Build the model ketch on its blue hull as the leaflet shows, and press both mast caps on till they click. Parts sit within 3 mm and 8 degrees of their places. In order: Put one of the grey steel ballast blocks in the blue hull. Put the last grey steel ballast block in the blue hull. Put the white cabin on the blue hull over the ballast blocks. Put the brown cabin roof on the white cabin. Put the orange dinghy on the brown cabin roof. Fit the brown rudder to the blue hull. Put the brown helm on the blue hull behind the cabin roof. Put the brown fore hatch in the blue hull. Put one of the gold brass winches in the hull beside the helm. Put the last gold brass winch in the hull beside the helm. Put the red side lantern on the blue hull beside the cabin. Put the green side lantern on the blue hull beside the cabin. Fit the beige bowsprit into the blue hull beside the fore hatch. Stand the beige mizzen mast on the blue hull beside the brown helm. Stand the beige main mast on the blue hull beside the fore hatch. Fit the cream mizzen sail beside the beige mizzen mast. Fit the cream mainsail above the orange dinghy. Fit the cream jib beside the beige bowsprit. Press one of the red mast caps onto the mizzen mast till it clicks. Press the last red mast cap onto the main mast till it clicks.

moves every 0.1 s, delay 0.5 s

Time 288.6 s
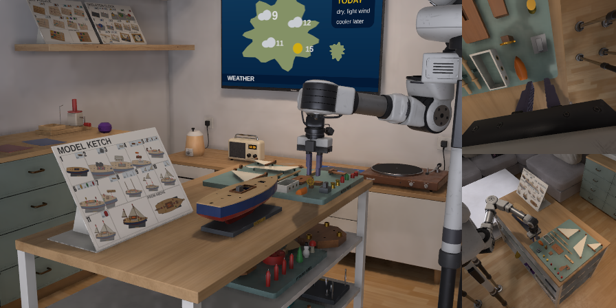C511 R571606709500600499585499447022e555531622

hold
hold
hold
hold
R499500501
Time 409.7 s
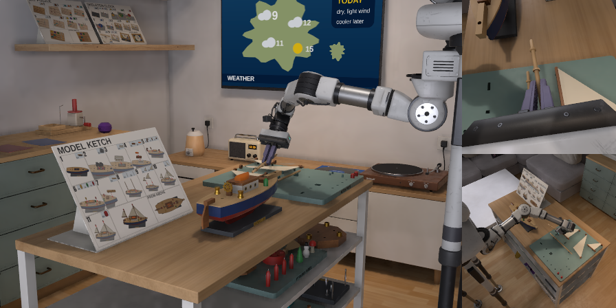C511 R528603742467581451412492546008e559528685

R479476456517492498500
R479475456517493499500
R479475456516493499500
R479475455516492499500
R479475456517492498500
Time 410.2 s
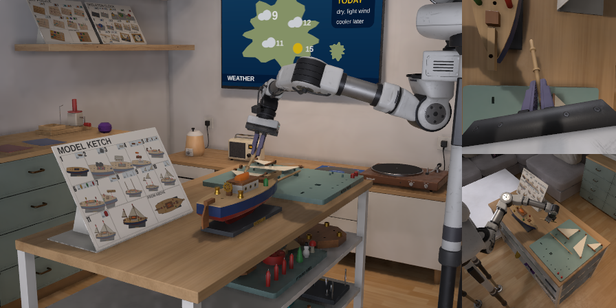C511 R519592721474592471406484531008e554517649

R479476455517492498500
R480476455517492498500e520515456
R481478453517492499500
R482480452517492499500
R484483451518492498500
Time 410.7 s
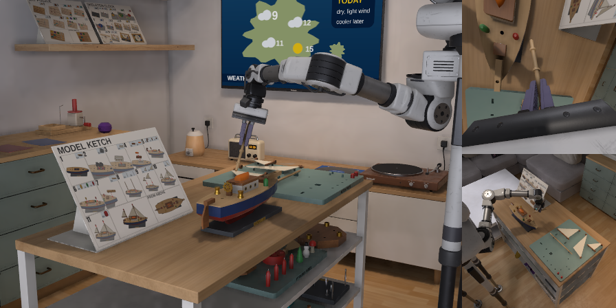C511 R507577697479598499403480511008e561514618

R486486450518492498500
R488491448518492498500
R491495447518492499500
R495501447518492499500
R498507447517492498500
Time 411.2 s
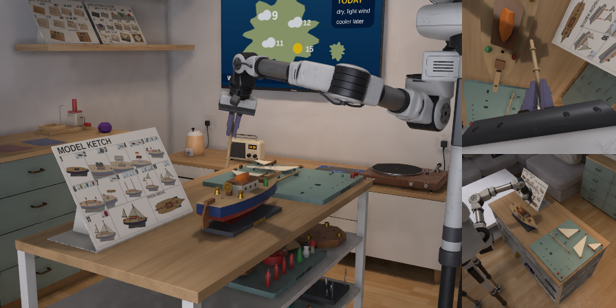C511 R497565673480595526402482491008e572521595

R500512449516492498500
R501516454514493499500
R501523470509496499500
R500528487504498499500
R499523498
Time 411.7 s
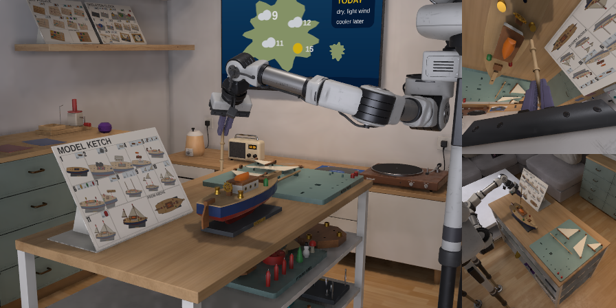C511 R491561647477582552404491472008e584534579

R500513500
R500505500
hold
hold
hold
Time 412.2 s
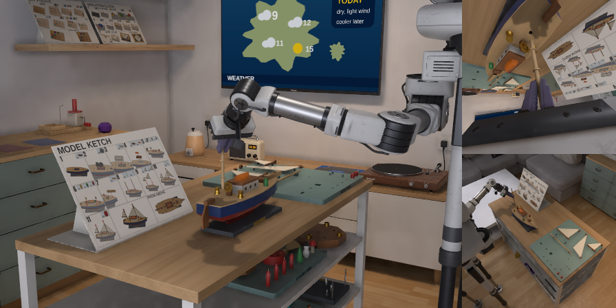C511 R491571628474571566407501462008e593548572

R500502501500500501500
R500505503
R500508502
R500509501
R500511500e500510501
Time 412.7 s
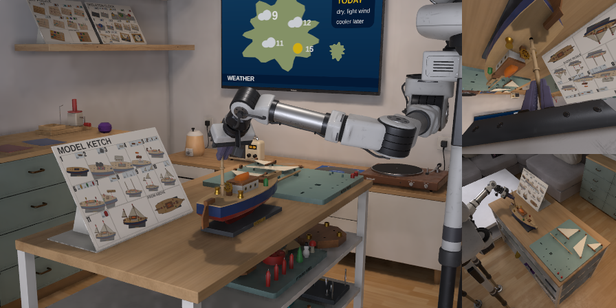C511 R491574628474571565408501462008e593550572

R500513500
R500515500
R500514500
R500509500
hold
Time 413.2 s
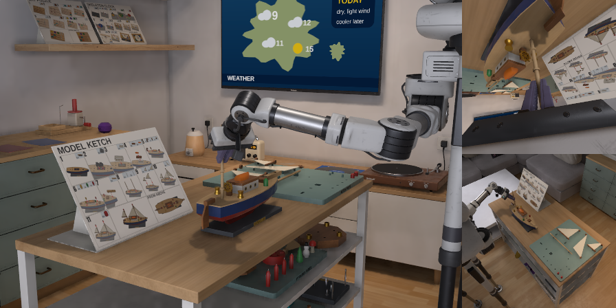C511 R491577629473571565408500462008e594552572

hold
hold
hold
R500501500499500500510
hold
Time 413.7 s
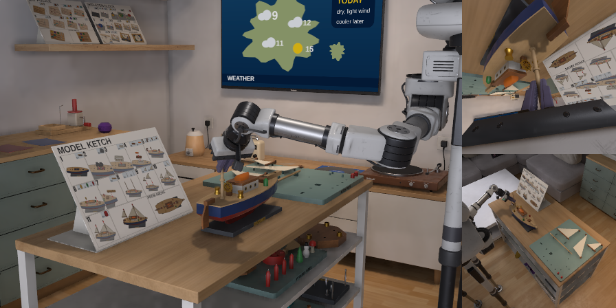C511 R491583629473571565408500462008e594556572

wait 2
R500500500
hold
R502495497
R504488490
R512481486
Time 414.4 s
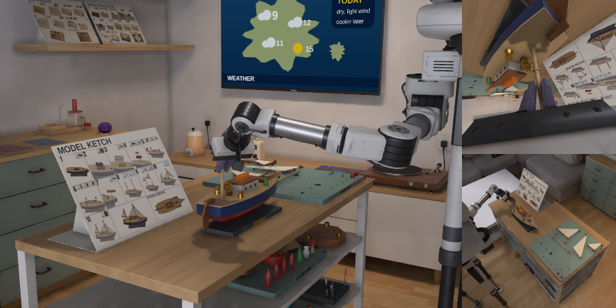C511 R491583629473571565408500462018e594556572

R523477487498501500500
R534479498495503500500
R542485513491504501500
R540494528488506501500
R531502538485507501500
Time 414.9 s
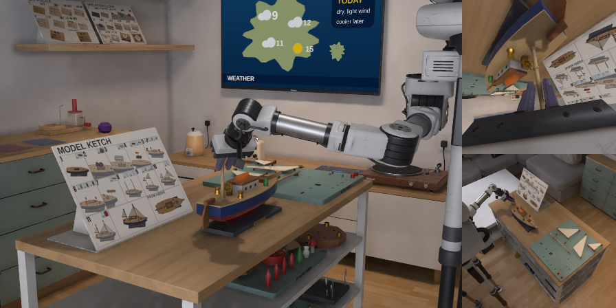C511 R492580626473571565408500462018e595555572

R521506544483508501500
R516508546482508501500e478473511
R515508545482509501500
R514509545482509501500
R513509545482508502500
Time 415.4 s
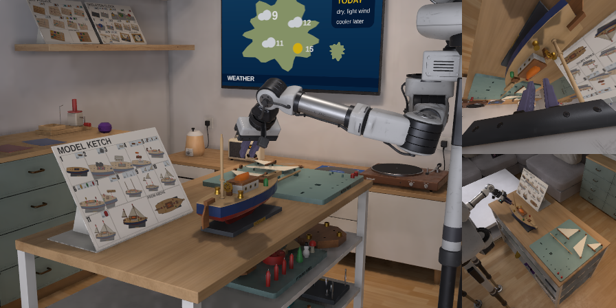C511 R510573632476579556405493468018e606547566

R513508546483508502500
R514508546483508501500
R514509546482508501500
R514510547482508501500
R514511548482508501500
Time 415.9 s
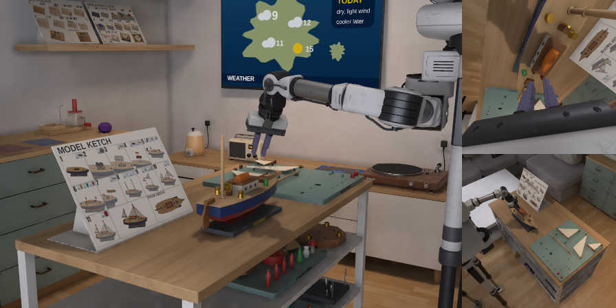C511 R519578654480593531402484487018e596533571

R513512549483508502500e461487560
R513513550483508502500e460505562
R514514550483508501500e463511567
R513515550483508501500
R512515550484508501500
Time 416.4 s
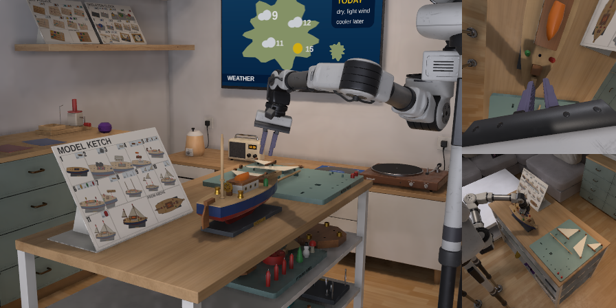C511 R526583678480598503402480507018e577517591

R513515550484508501500
R513516550484507501500
R512518550485507501500e498508579
R512518550486507501500
R512518550486507502500
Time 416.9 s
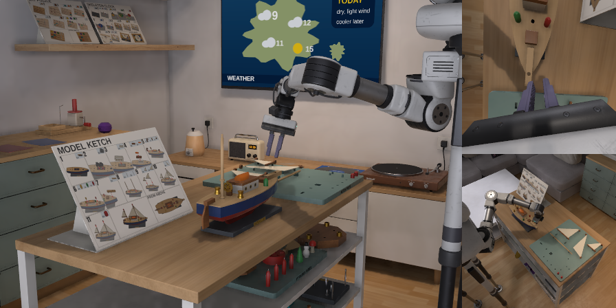C511 R533590703476594476405482527018e558516625

R512518550485507502500e518518575
R511519550485507501500e525520574
R510520545487507501500e530518569
R509525536490506501500e528521555
R505528524494504501500
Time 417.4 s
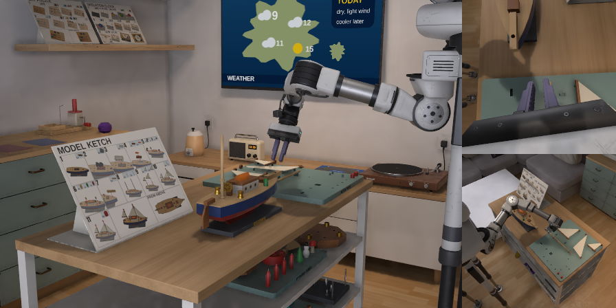C511 R539598728470584455410490542018e555520665

R502530511
R500523503
R500511500500500500500
hold
hold
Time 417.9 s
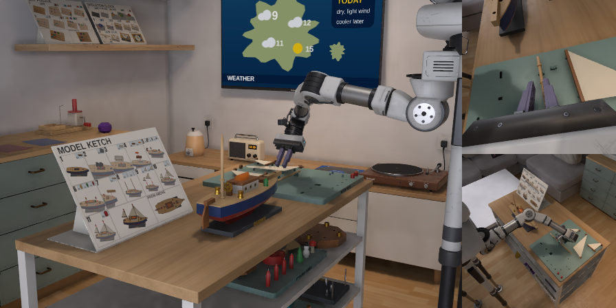C511 R544609751462571441415500553018e567530700

R500506499
R500512499
R500515500
R500512501
R500506500
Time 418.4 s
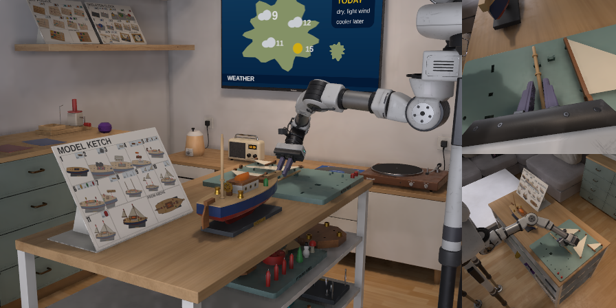C511 R544616752462570440416500554018e570537705

R500502500
hold
R500500500500501500482
hold
hold
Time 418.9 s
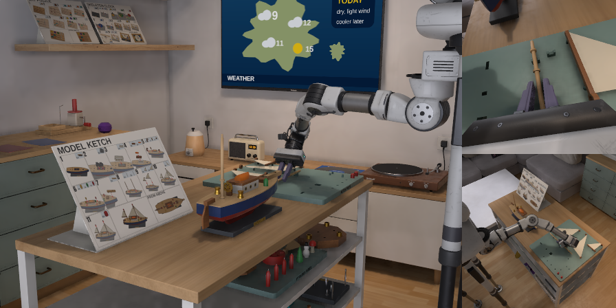C511 R544622752462570440416500554018e570540706

hold
hold
hold
hold
hold
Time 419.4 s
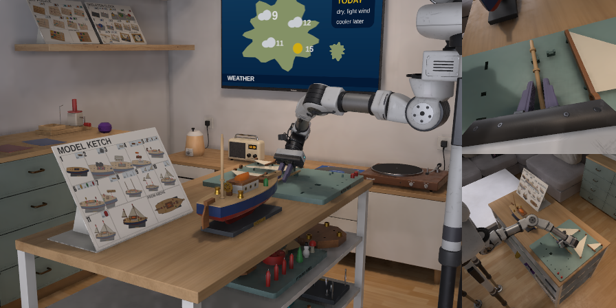C511 R544622752461570440416500554018e570541706

R500492500
R500482500
R499470497502499499500
R498463493504498499500
R494464482509496499500
R492468473514494498500
R490472468517492497500
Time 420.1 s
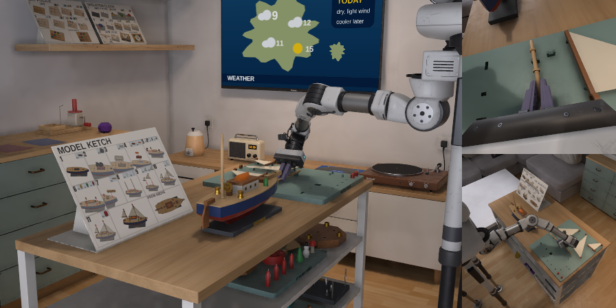C511 R544622752461570440416500554008e570540706

R490473468518492497500
R490474468518492498500
R490473467518492498500
R490473467517492497500e492489432
R490473468517492497500e496494432
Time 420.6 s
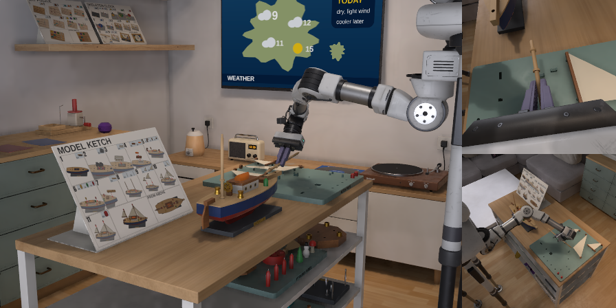C511 R542605745465578448413495550008e563525692

R489475468517492498500e504488435
R489475468517493498500
R490476468517493498500
R489478468518492498500
R489480468518492497500
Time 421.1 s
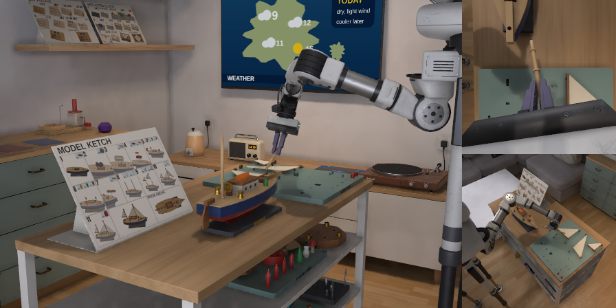C511 R537591729475592471407486534008e556512659

R489481468517493497500
R490483468517493498500
R489485468517492498500
R489488468518492498500
R489490468518493498500
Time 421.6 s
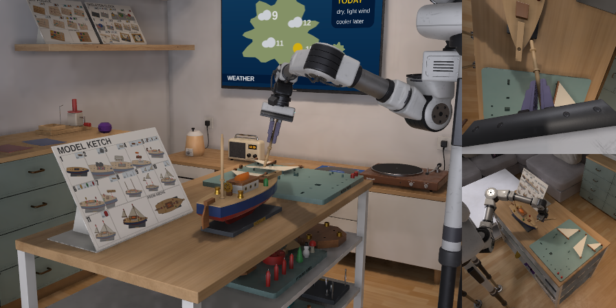C511 R532578712481598498403481516008e561508626

R489494468517493498500
R489497468517493497500
R489499468517493497500
R489500467518492498500e527540469
R488501467518492498500
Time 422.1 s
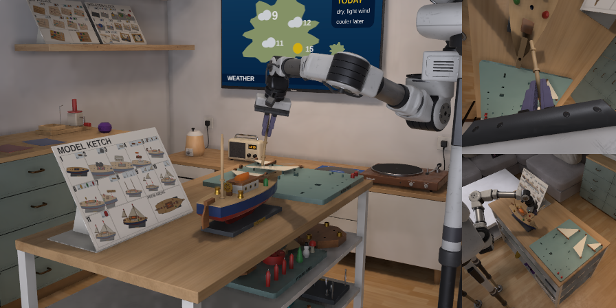C511 R526570696483595526401484497008e572515598

R489502468517493498500
R491509475513494498500
R494516483509496499500
R497517491
R499511497
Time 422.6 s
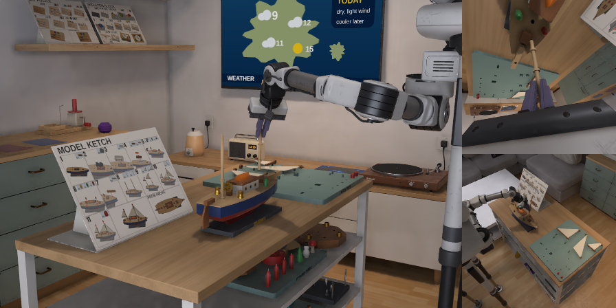C511 R521568680482583552402492480008e586532578

R500505500500500500500
hold
hold
hold
R501503500500500499500
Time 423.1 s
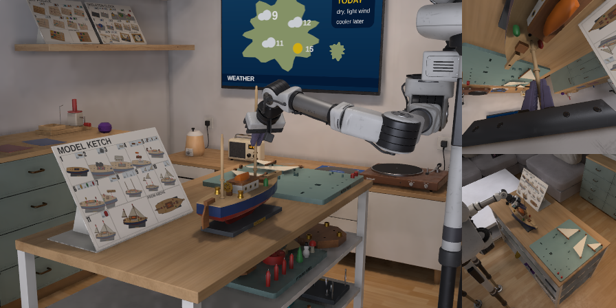C511 R517573669479571567405499470008e596548571

R501506500
R500507500
R500507500
R500508500
R500510500
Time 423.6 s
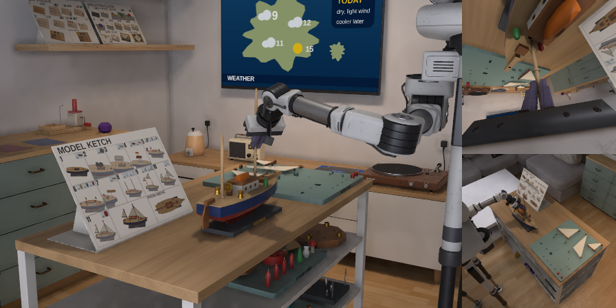C511 R517574669479571567405499470008e596548571

R500511500
R500512500
R500511500
R500511500
R500507500
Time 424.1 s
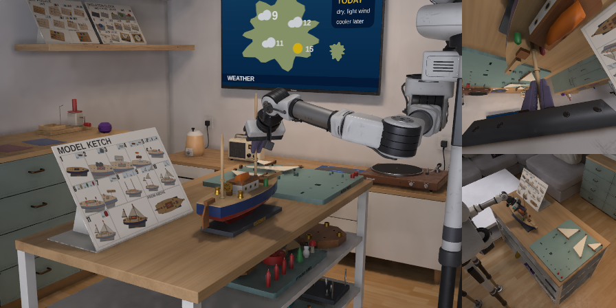C511 R517578669479571567405500470008e596550571

hold
R500501500
hold
R500501500500500500510
hold
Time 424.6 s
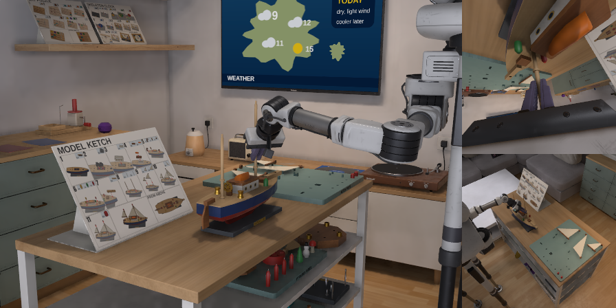C511 R517583669479571567405500470008e597553571

hold
R500501500
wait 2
R500498499
R502492493
R505485486499500500497
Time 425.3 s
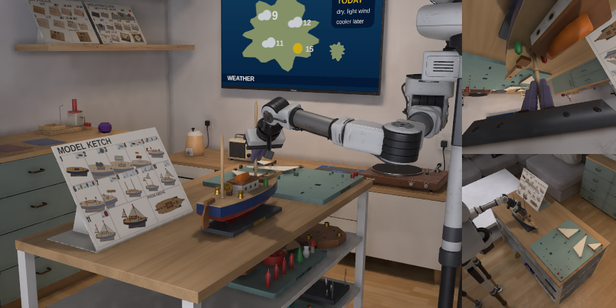C511 R517584669479571568405500470010e597553570

R510476482497503500500e508489495
R515472483493507501500
R516474489489512501500
R516478496487514501500
R516480500486515501500
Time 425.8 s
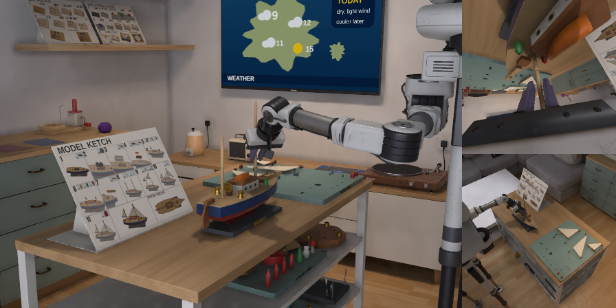C511 R517583668479571567405500470018e598553570

R516481501486515502500
R516481500486515502500
R516481501486514502500
R515482503486514502500
R515483506486515502500
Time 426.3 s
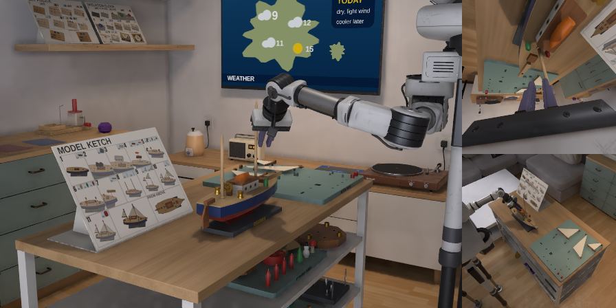C511 R524570661487580559401495484015e599542569

R515485510485515501500
R515487515485514501500
R514491526486514502500
R513497537487514502500e472478532
R511504547489511501500
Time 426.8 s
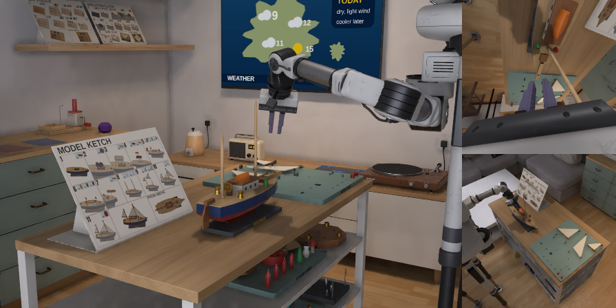C511 R532561662496592540401491512015e594527574

R509510553491509501500e460495544
R507514556493507501500e458506547
R505516556495506501500e463505550
R503517556496505500500e470500551
R503518556497504500500e474499553
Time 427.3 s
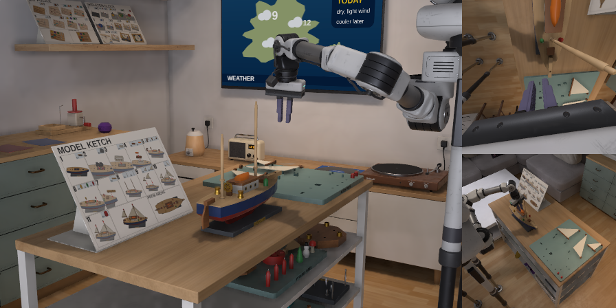C511 R539555672500599516408494539015e584513586

R501520555497503501500e477503553
R500522554
R498523554
R497524554
R497525554500500500500
